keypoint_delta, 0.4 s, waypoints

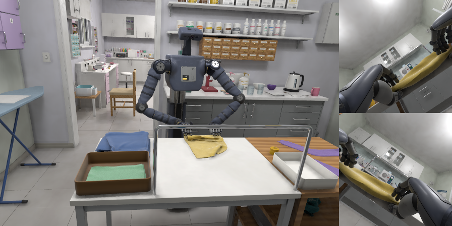R 163 604 1368, 23 52 -82, 12 -85 -50, 18, tips 16 28 125, 21 63 126, 4 59 126, -13 63 121, -28 64 109. L 342 607 1388, -4 40 -91, 2 91 40, 20, tips 15 -29 125, 21 -65 125, 4 -62 125, -13 -63 122, -27 -62 109. Base. Camera 614, 1 31 95, 100 -4 0

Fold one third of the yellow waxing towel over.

R500497499503488493498518511t500509499i500490499m500490499r500492500l500492500 L500496501499482491500519507t499491499i500507500m500509499r500508500l500508500 B500500500
